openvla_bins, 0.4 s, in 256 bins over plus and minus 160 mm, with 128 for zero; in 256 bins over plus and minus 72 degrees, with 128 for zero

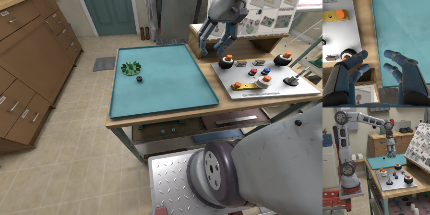R 187 -221 402, 1 53 85, -100 5 -2, 36, tips 18 -26 147, 18 26 147, -18 26 147, -18 -26 147. Base. Camera 317, 0 -58 -81

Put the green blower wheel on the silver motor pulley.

56 124 141 129 128 128 73 128 128 128 128 128 128 128 128 128 128 128 128 128 128 128
